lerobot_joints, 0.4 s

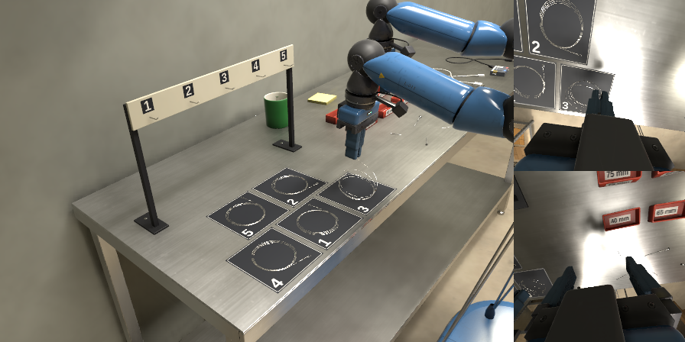R joints -22 22 86 0 -109 22, 530 -33 132, 0 0 -100, 0 -100 0, 94. L joints -1 0 107 0 -102 0, 455 206 83, 9 -1 -100, -2 -100 0, 5. Torso joints 795. Base. Camera 2 996 553, 61 -62 -49, -74 -67 -7
{"right_j1.pos": -22.1, "right_j2.pos": 22.4, "right_j3.pos": 86.4, "right_j4.pos": 0.0, "right_j5.pos": -108.8, "right_j6.pos": 22.1, "right_grip.pos": 100, "left_j1.pos": -1.4, "left_j2.pos": 0.3, "left_j3.pos": 106.8, "left_j4.pos": 0.2, "left_j5.pos": -101.7, "left_j6.pos": 0.4, "left_grip.pos": 5, "t1.pos": 795.5, "forward.pos": 0.0, "left.pos": 0.0, "turn_left.pos": 0.0}

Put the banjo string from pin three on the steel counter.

{"right_j1.pos": -22.1, "right_j2.pos": 22.4, "right_j3.pos": 86.3, "right_j4.pos": 0.0, "right_j5.pos": -108.8, "right_j6.pos": 22.1, "right_grip.pos": 100, "left_j1.pos": -2.3, "left_j2.pos": 2.4, "left_j3.pos": 96.2, "left_j4.pos": 0.1, "left_j5.pos": -95.8, "left_j6.pos": 0.7, "left_grip.pos": 7, "t1.pos": 795.5, "forward.pos": 0.1, "left.pos": 0.1, "turn_left.pos": 0.0}
